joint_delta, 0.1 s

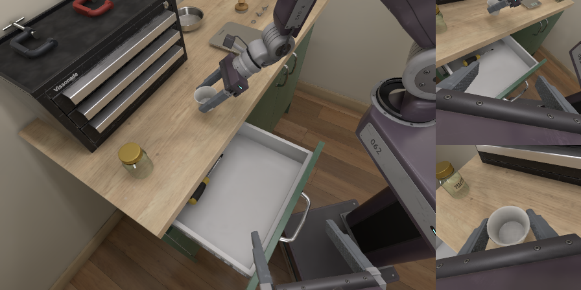R joints 44 43 122 131 41 14, 494 -421 991, 78 -6 -62, -7 -100 0, 69. L joints 7 31 104 54 72 49, 413 26 1114, -9 -78 -62, -100 9 3, 110. Torso joints 736. Camera 523 79 1517, -6 -53 -85, -97 21 -6

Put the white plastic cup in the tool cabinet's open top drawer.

R459447563492509493498 L500501499500500501500
